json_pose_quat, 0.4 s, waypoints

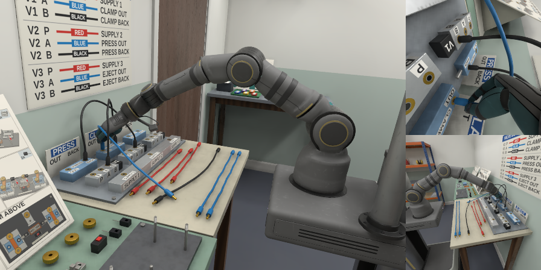R 714 21 69, 60 -24 -76, 37 93 0, 0, tips 12 36 104, 13 50 104, 5 36 57. Base. Camera 173 791 402, 25 -92 -31, -96 -29 7
{"arm": {"position": [0.714, 0.021, 0.069], "rotation": [0.340, 0.175, 0.922, -0.064], "gripper": 0.000, "thumb": [0.012, 0.036, 0.104], "index": [0.013, 0.050, 0.104], "middle": [0.005, 0.036, 0.057]}, "base": [0.000, 0.000, 0.000]}

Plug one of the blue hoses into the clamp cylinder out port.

{"arm": {"position": [0.712, 0.020, 0.057], "rotation": [0.338, 0.176, 0.922, -0.061], "gripper": 0.001, "thumb": [0.015, 0.053, 0.096], "index": [0.015, 0.035, 0.099], "middle": [0.005, 0.037, 0.054]}}
